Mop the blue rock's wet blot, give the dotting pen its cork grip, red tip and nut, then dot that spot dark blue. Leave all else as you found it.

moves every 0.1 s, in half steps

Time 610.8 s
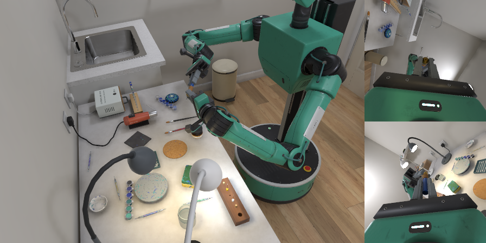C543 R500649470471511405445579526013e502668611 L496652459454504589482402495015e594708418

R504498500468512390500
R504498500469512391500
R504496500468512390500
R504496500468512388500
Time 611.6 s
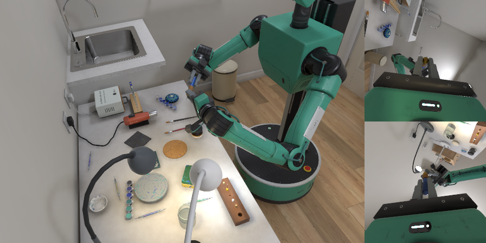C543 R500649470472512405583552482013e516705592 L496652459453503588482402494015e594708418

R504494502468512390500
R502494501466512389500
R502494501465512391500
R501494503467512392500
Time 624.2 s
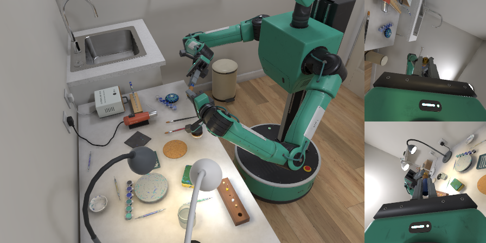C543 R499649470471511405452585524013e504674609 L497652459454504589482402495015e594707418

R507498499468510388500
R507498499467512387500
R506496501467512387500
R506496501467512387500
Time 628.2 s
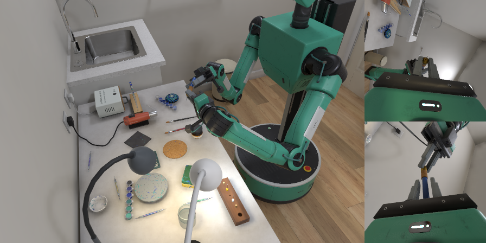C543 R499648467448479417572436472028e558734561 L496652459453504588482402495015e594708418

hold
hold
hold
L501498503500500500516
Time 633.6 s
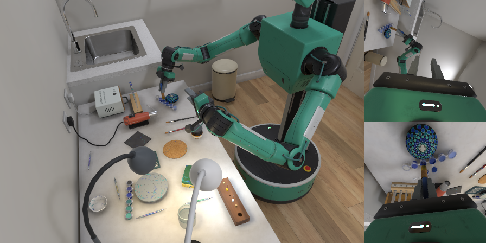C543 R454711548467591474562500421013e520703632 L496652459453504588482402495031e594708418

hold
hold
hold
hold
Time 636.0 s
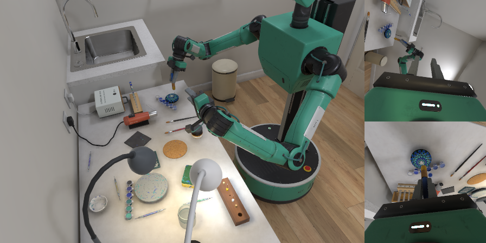C543 R471702556467591474562500421013e524702641 L496652459453504588482402495031e595708418

R504508502
R502504501
hold
hold
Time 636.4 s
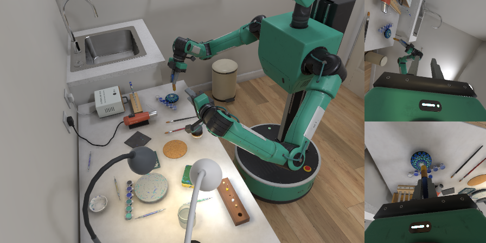C543 R471703556467591474562500421013e524703642 L496652459453504588482402495031e594708418

hold
R500500500
R498502499
R498504499
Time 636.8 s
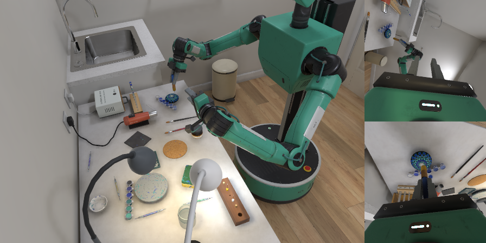C543 R471704556467591474562500421013e524703642 L496652459453504588482402495031e594708418

R500506500
R502506501
R502506501
hold
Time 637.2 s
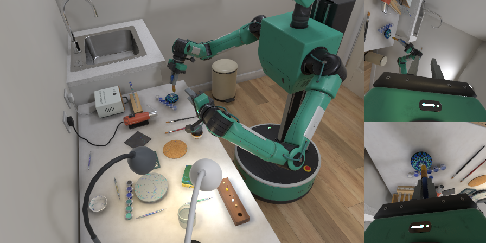C543 R470705556467591474562500421013e525704642 L496652459453504588482402495031e594708418

R502502501
hold
R502500501
R502496501
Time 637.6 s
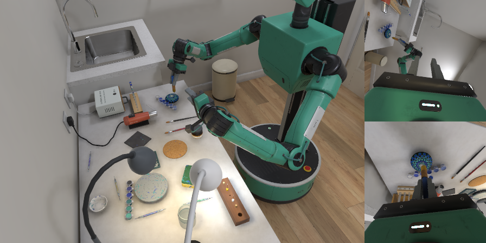C543 R470705556467591474562500421013e525704642 L496652459453504588482402495031e595708418

R502492501
R502486501
R502480501
R502482501
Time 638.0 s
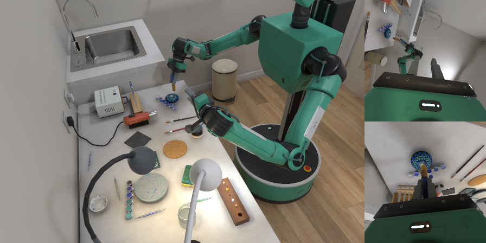C543 R470703557467591474562500421013e524703642 L496652459453504588482402495031e594708418

R502486501
hold
hold
hold
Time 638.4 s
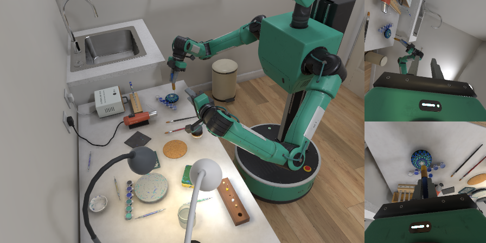C543 R470702557467591474562500421013e524702642 L496652459453504588482402495031e594708418

R503480499
R502460496e481470498
R508438484493500501500e476458500
R516428466480500504500e480470491
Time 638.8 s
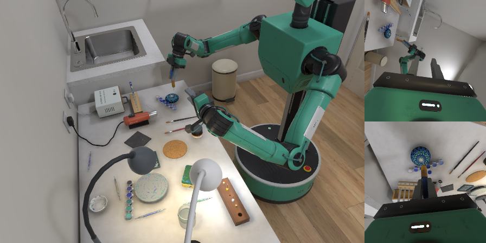C543 R471695555466590473562499421013e521697642 L496652459453504588482402495031e595708418

R528428436466502506500
R536432413456502510500
R539434401450502512500
R540434400448502513500
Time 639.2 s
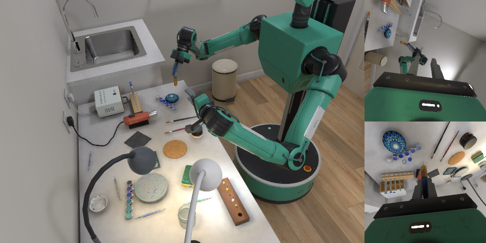C543 R477681539461577449562481424013e519700634 L496652459453504588482402495031e595708418

R542436400448502513500
R541436402448502513500
R543436403448504513500
R542436405448504513500
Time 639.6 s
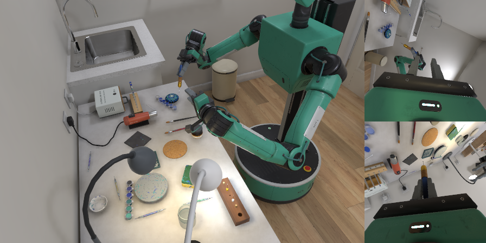C543 R484669521454553429563462432013e521710621 L496652459453504588482402495031e595708418

R542440405448502513500
R540442409448502513500
R542446409448502513500
R544448410448504513500
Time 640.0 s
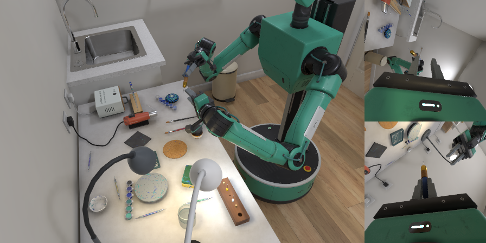C543 R494656499449515415566444451013e528722602 L496652459453504588482402495031e595708418

R543452412448504513500
R537458416452502513500
R522472420464502510500
R507486424478502505500
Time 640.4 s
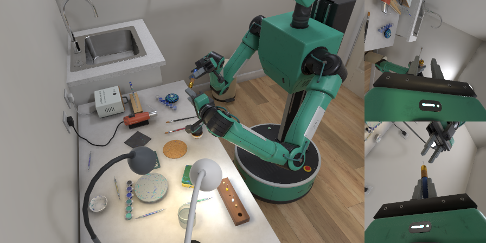C543 R501648480448483416571436469013e544732581 L496652459453504588482402495031e595708418

R496496434
R490502447497500501500
R489502466
R493502481
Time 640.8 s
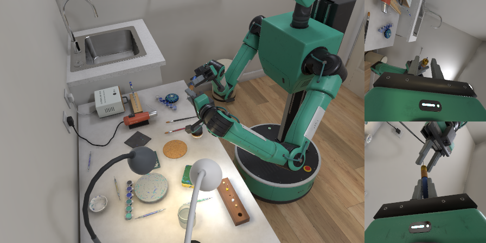C543 R499648468448479417571436472013e547731571 L496652459453504588482402495031e595708418

R499500493
hold
hold
hold
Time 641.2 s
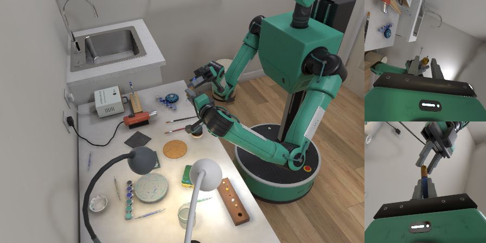C543 R499648467448479417571436472013e547731570 L496652459453504588482402495031e595708418

hold
R500498504
R499498506
hold
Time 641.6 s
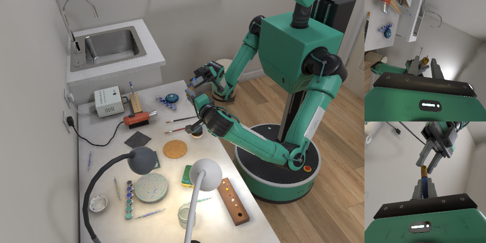C543 R498648467448479417571436471013e547731570 L496652459453504588482402495031e595708418

hold
hold
L501496503500500500468
hold
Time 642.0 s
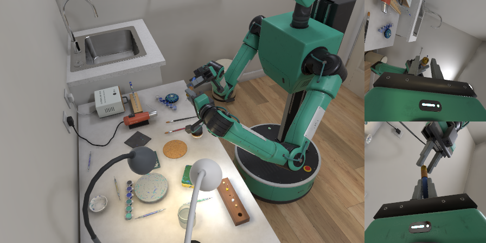C543 R498648467448479417571436471013e547731570 L496652459453504588482402495019e595708418

hold
hold
hold
hold
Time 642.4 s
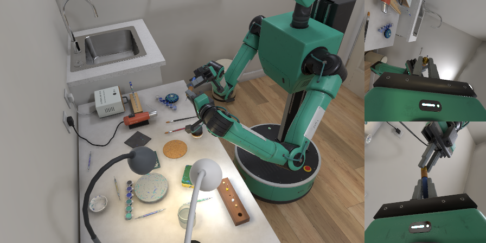C543 R498648467448479417571436471013e547731570 L496652459453504588482402495015e594708418

R503498504498500499519
hold
hold
hold
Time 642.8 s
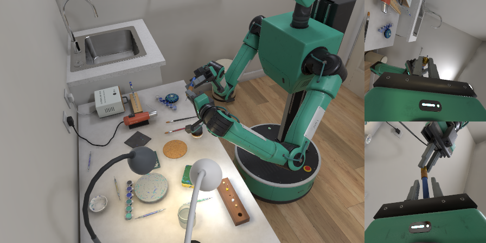C543 R499648467448478417571436472032e548731570 L496652459453504588482402495015e594708418

R503496512
R509496528
R516494551 L505500498497500501500
R522490572e488510554 L510504489492500503500
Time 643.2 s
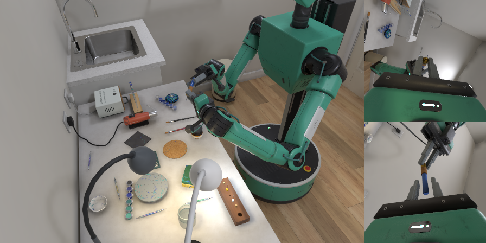C543 R500648472448478417571435472032e548733574 L496652458453504588482402495015e595708418

R522490576e486510558 L519510465478498505500
R520490562e492508545 L531520433464498507500
R514494537e499506526 L543526408451498510500
R508496517e499502513 L548530397446498512500
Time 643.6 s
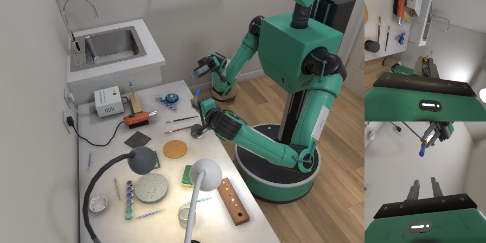C543 R504646485448478417571435472032e546734583 L502656446451522585487402518015e601702410

Re500500504 L548530397446498512500
L546532396446498512500
L546528398444498511500e550464459
R501498503 L546528396444498511500e552468465
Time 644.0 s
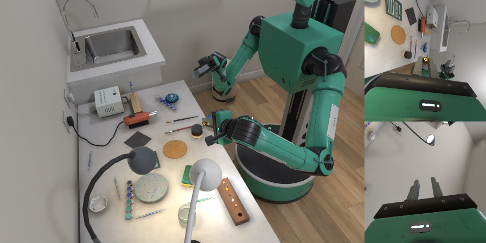C543 R504646485448478417571435472032e546734583 L510663426448545573495413549015e612694400

L546526396447498510500e557470467
L548526392446498512500e563472470
L546526391444498511500e563476474
L546526391444498511500
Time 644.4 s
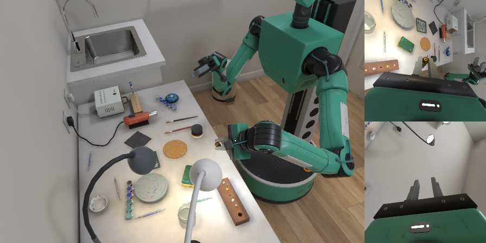C543 R504646485448478417571435472032e546734583 L521669400441566547501443582015e626689393

L545526395447496510500
L543528399448496511500
L539534408453498511500
L535546421458498509500
